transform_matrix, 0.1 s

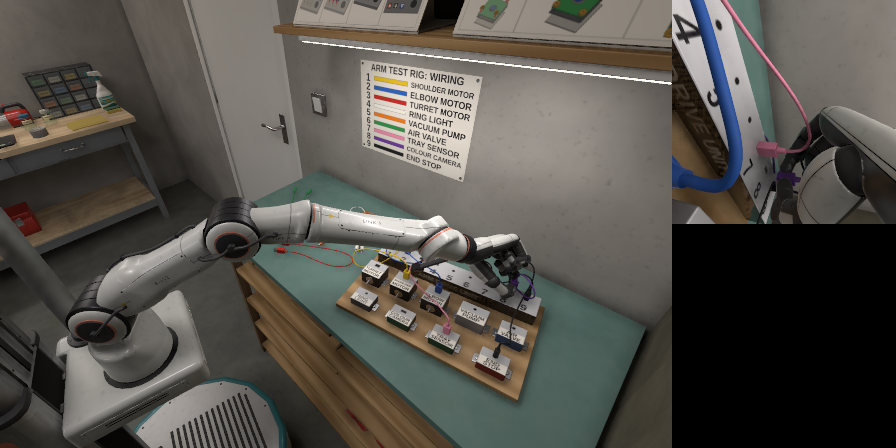R 912 -404 75, 31 -68 -67, 92 39 3, 0, tips 22 53 155, 26 80 158, 9 64 88, -14 62 79, -32 60 72. Base. Camera 273 -674 731, 38 70 -60, 85 -52 -7
matrix: -0.241 0.920 0.309 0.912 0.623 0.391 -0.677 -0.404 -0.744 0.029 -0.668 0.075; gripper: 0.000; thumb: 0.022 0.053 0.155; index: 0.026 0.080 0.158; middle: 0.009 0.064 0.088; ring: -0.014 0.062 0.079; little: -0.032 0.060 0.072
base: 0.000 0.000 0.000

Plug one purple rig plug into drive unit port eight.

matrix: -0.239 0.920 0.309 0.911 0.624 0.390 -0.678 -0.404 -0.744 0.031 -0.667 0.074; thumb: 0.025 0.064 0.150; index: 0.028 0.068 0.152; middle: 0.009 0.065 0.089; ring: -0.015 0.062 0.079; little: -0.031 0.060 0.072
